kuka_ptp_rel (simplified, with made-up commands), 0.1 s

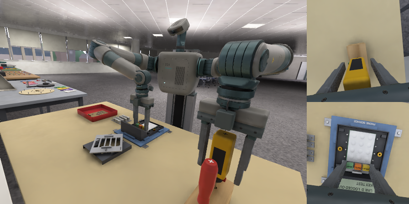R joints 101 18 -113 113 -88 68 -76, 508 -27 41, 0 0 -100, 19 98 0, 67. L joints 99 36 -103 60 100 -87 8, 761 365 131, 0 0 -100, 25 97 0, 77. Torso joints 642. Base. Camera 1103 351 376, -85 -44 -27, -47 88 5

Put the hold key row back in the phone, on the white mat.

R: PTP_REL {A1 -0.04, A2 -0.06, A3 -0.01, A4 0.04, A5 -0.05, A6 0.00, A7 0.09}
R: GRIP(81.8)
